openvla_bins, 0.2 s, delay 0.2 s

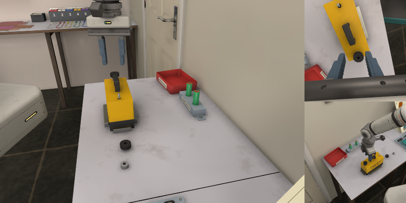R -111 -119 627, 1 88 48, -100 -1 3, 40. Base. Camera 1182, -1 -87 -49

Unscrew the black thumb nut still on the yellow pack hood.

128 129 129 128 131 128 92 128 128 128
